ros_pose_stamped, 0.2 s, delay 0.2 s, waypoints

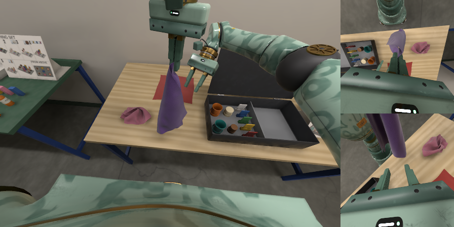R 506 -53 269, -55 37 -75, 57 82 -1, 40. L 402 18 432, -13 4 -99, 32 95 0, 2. Base. Head 5 55. Camera 124 6 605, 57 5 -82, 9 -100 0
right_pose: {position: {x: 0.5060, y: -0.0533, z: 0.2688}, orientation: {x: -0.278, y: -0.893, z: -0.102, w: 0.339}}
right_gripper: {position: 0.0402}
left_pose: {position: {x: 0.4018, y: 0.0183, z: 0.4317}, orientation: {x: -0.160, y: -0.985, z: -0.011, w: 0.067}}
left_gripper: {position: 0.0018}
base: {forward: 0.0000, left: 0.0000, turn_left: 0.000}
head: {pan: 0.086, tilt: 0.961}

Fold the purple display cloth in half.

right_pose: {position: {x: 0.5051, y: -0.0539, z: 0.2687}, orientation: {x: -0.281, y: -0.891, z: -0.106, w: 0.340}}
left_pose: {position: {x: 0.4027, y: 0.0194, z: 0.4319}, orientation: {x: -0.157, y: -0.985, z: -0.011, w: 0.066}}
left_gripper: {position: 0.0000}
base: {forward: 0.0001, left: 0.0004, turn_left: -0.001}
head: {pan: 0.071, tilt: 0.954}
